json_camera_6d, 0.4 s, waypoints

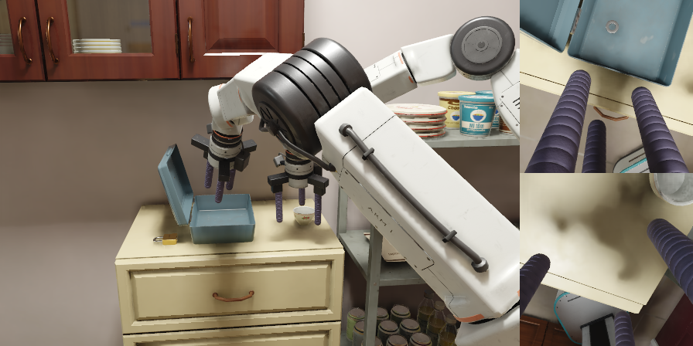R 102 103 1107, 5 88 48, 19 -48 86, 94. L -97 39 1023, -17 72 68, 82 -27 50, 42. Camera 475, -1 -96 -27
{"right": {"position": [0.102, 0.103, 1.107], "rotation": [-0.981, -0.044, 0.190, 0.187, -0.482, 0.856], "gripper": 0.094}, "left": {"position": [-0.097, 0.039, 1.023], "rotation": [-0.540, -0.643, 0.544, 0.824, -0.273, 0.496], "gripper": 0.042}}

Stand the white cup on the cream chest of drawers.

{"done": true}
